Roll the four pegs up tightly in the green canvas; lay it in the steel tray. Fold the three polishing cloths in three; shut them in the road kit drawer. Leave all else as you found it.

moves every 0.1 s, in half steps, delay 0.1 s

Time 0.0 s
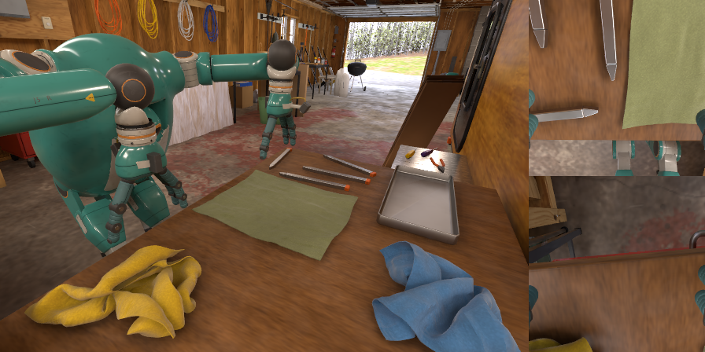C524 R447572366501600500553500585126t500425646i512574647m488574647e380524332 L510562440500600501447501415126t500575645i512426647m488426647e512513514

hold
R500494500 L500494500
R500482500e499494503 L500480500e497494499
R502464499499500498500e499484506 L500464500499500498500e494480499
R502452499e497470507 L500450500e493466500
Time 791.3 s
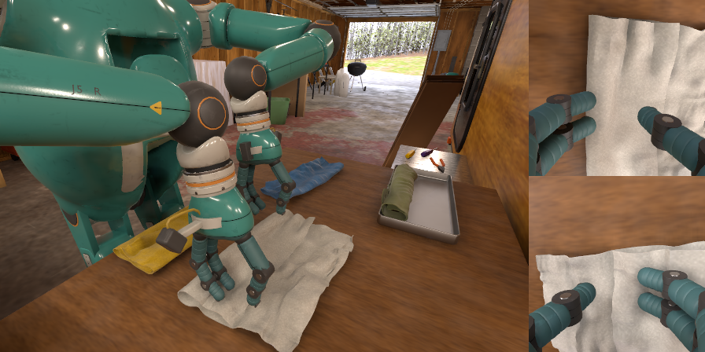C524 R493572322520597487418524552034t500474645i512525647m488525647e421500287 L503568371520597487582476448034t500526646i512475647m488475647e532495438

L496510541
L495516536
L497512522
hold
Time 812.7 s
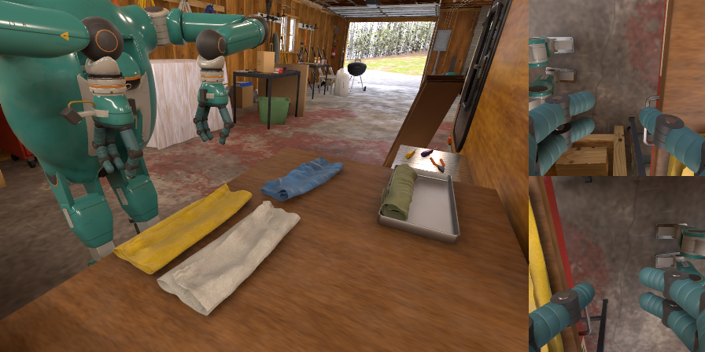C524 R428556384499600500415500553036t500473645i512526647m488526646e371491338 L465557444500600500584500446036t500527645i512474647m488474647e490486513

hold
R502508506496500495500
R503516513492500489500t500504499i500497499m500497499
R503524520491500484500t500501500i500499500m500500501
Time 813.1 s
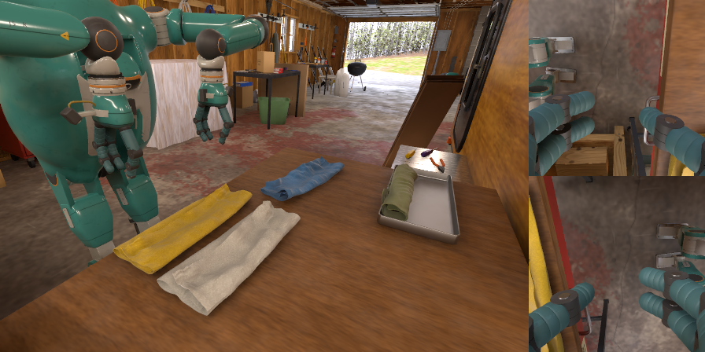C524 R429556385501600499415501553036t500473645i512526647m488526646e371492338 L465557444500600500584500446036t500527645i512474647m488474647e490486513

R505528524488498481500m500499500
R509534526485498477500
R510538530485500474500
R511540532484500472500
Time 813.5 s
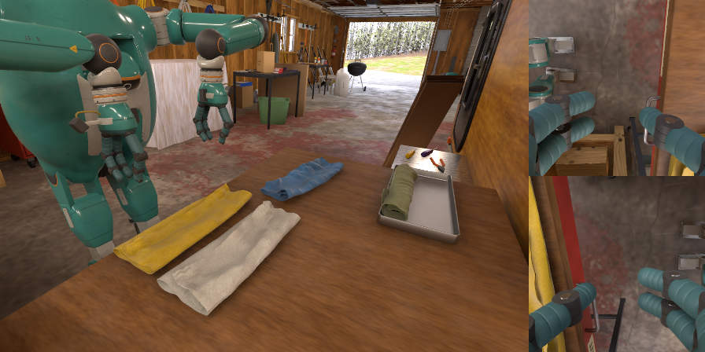C524 R430563389515598489416518552034t500474645i512525647m488525647e373497339 L465557444500600500584500446036t500527645i512474647m488474647e490486513

R511542534483500471500
R513544533483498471500
R514544532483498471500
R516542531484500472500
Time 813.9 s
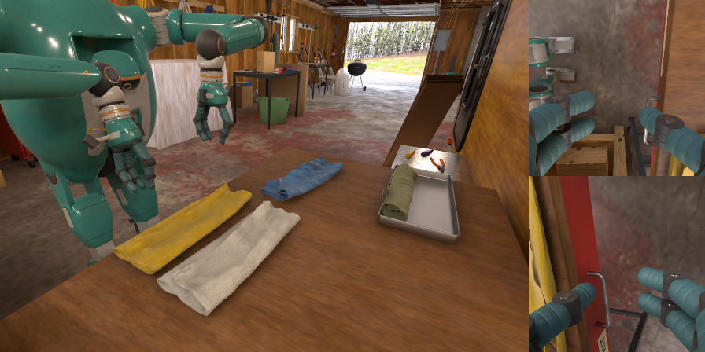C524 R433570395533592479422539549034t500474645i512525647m488525646e379508344 L465557444500600500584500446036t500527645i512474647m488474647e490486513

R516540531484500472500
R517540529484498472500
R522542529483498471500
R527544529481498469500
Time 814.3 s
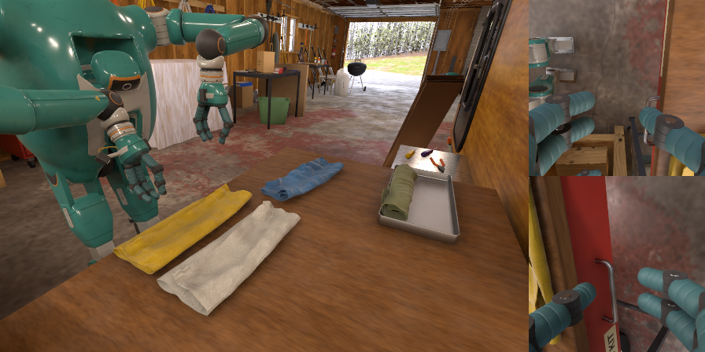C524 R437581402553578467433562541034t500474645i512525647m488525646e384521352 L465557444500600500584500446036t500527645i512474647m488474647e490486513

R530546530481496469500
R533544527484496469500
R534542525485498471500
R530540520486498475500
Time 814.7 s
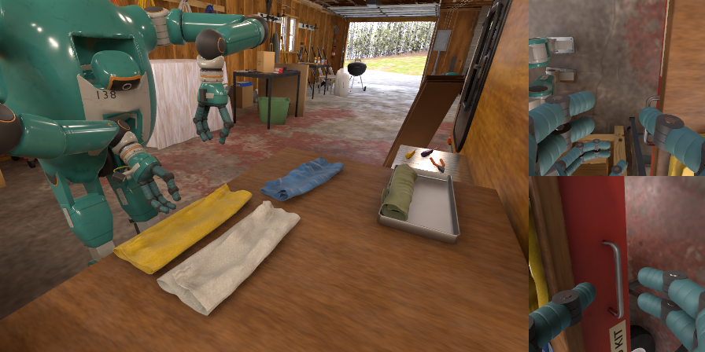C524 R444590409570559459449581530034t500474645i512525647m488525646e388533363 L465557444500600500584500446036t500527645i512474647m488474647e490486513

R529538515489498478500
R528530507492498486500
R523524497495498494500
R524520489
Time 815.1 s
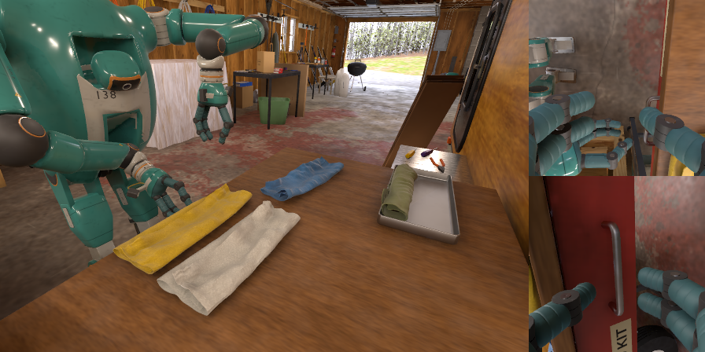C524 R451597412578543455463590522034t500474645i512525647m488525646e389541372 L465557444500600500584500446036t500527645i512474647m488474647e490486513

R527518487
R526514485
R519510488
R510504493
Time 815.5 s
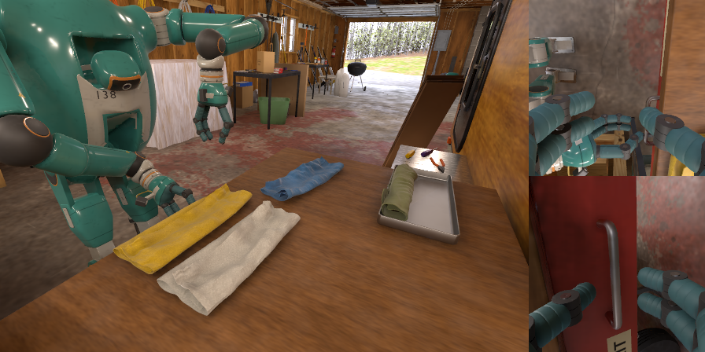C524 R456601409579542455463591521034t500474645i512525647m488525646e390541373 L465557444500600500584500446036t500527645i512474647m488474647e490486513

R503500498
hold
hold
R502500499t500501500
R503502498t500504499i500497499m500497499
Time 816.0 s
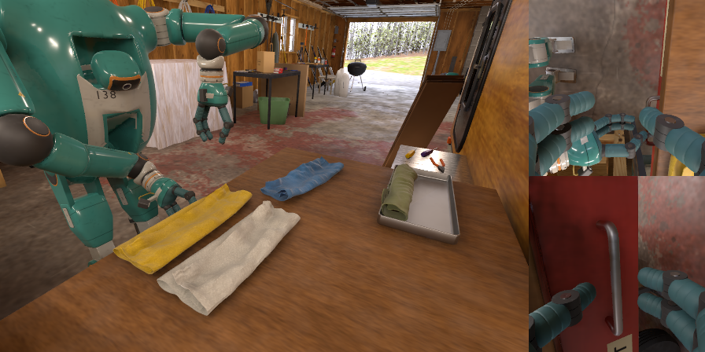C524 R458602408579542455463591521034t500474645i512525647m488525646e390540373 L465557444500600500584500446036t500527645i512474647m488474647e490486513

R506504495t500501500i500499500m500501500
R509506496m500500501
R509504496
R509504496e507494502
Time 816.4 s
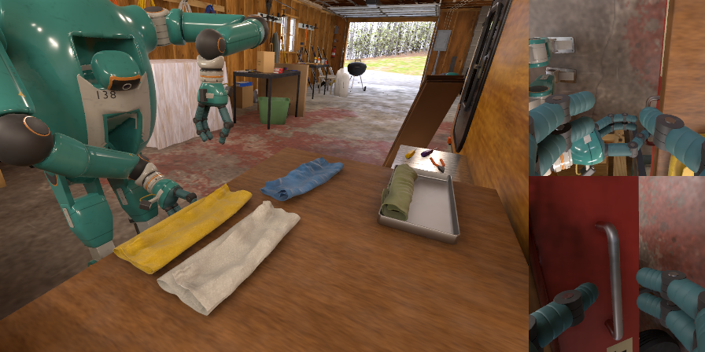C524 R459602407579542455463591521031t500476645i512524646m488524646e391540373 L465557444500600500584500446036t500527645i512474647m488474647e490486513

R509504496e507494502
R509504496e504498502
R508506494
R509506496
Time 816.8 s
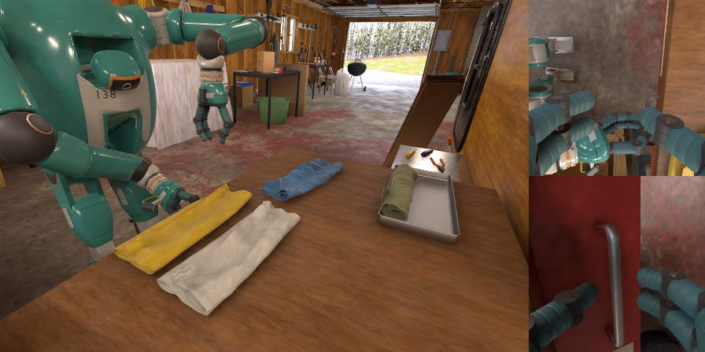C524 R461603406579542455463591521032t500476645i512524646m488524647e392540374 L465557444500600500584500446036t500527645i512474647m488474647e490486513

R509504496
R509504496
R510504493
R509506496
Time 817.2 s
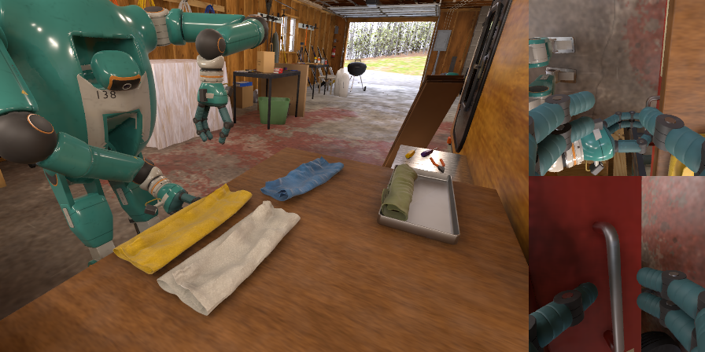C524 R463605405579542455463591521032t500476645i512524646m488524647e392540374 L465557444500600500584500446036t500527645i512474647m488474647e490486513

R508504497
hold
hold
hold
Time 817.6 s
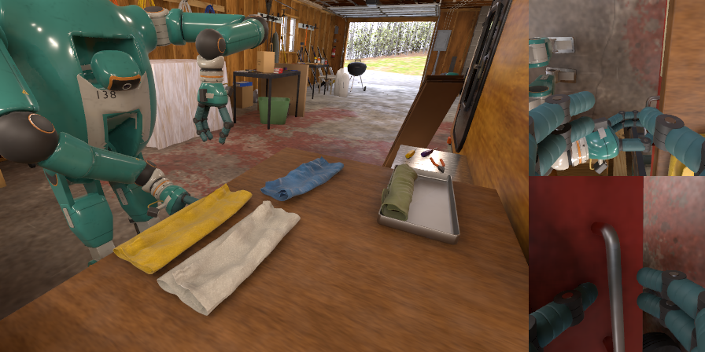C524 R465605404579542455463591521032t500476645i512524646m488524647e392540374 L465557444500600500584500446036t500527645i512474647m488474647e490486513

Rt500505500i500495500m500494499
hold
Rt500505500i500495500m500494500
Rt500505500i500495500m500495500
Rt500505500i500495500m500495500
